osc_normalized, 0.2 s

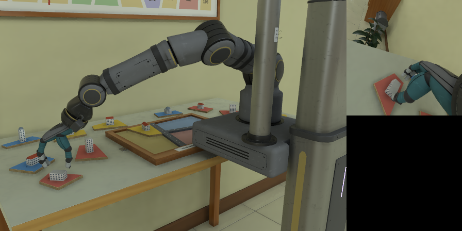R 233 591 51, 0 0 -100, 71 70 0, 46, tips 12 10 105, 18 69 106, 3 69 105. Base. Camera -526 796 378, 76 -59 -27, -61 -79 0

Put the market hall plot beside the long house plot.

[-0.008, -0.006, -0.075, -0.002, -0.001, 0.014, -0.06, 0.003, 0.020, 0.000, 0.000, -0.014, 0.000, 0.000, -0.013, 0.000, 0.000, 0.000, 0.000]
